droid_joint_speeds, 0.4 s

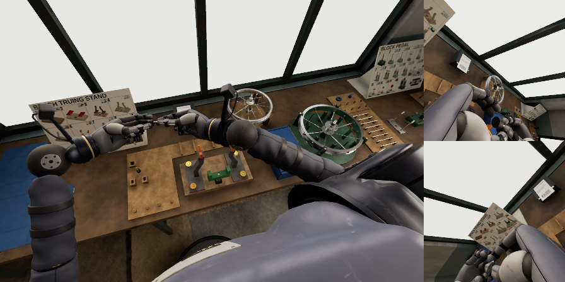R joints 3 38 -28 134 22 -41 130, 463 -58 453, 33 94 0, 82 -29 -50, 0, tips 15 39 124, 17 55 126, 6 45 63, -10 43 56, -22 42 50. L joints 16 12 -16 111 69 -69 72, 474 -21 454, -25 -97 -1, -83 21 51, 32, tips 15 -23 124, 24 -71 125, 6 -70 125, -10 -40 66, -22 -39 60. Torso joints 904. Base. Head -27 57. Camera 113 -31 852, 49 -25 -84, -45 -89 0

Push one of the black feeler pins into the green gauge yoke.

[0.00, 0.00, 0.00, 0.00, 0.00, 0.00, 0.00, 1.00, 0.000, 0.000, 0.000, 0.000, 0.000, 0.000, 0.000, 0.000, 0.000, 0.000, 0.000, 0.000, 0.000, 0.000, 0.000, 0.00, 0.00, 0.00, 0.00, 0.00, 0.00, 0.00, 0.80, 0.000, -0.008, 0.000, 0.000, 0.012, 0.000, 0.000, 0.014, 0.000, 0.000, 0.000, 0.000, 0.000, 0.000, 0.000, 0.000, 0.000, 0.000, 0.000, 0.00, 0.00]
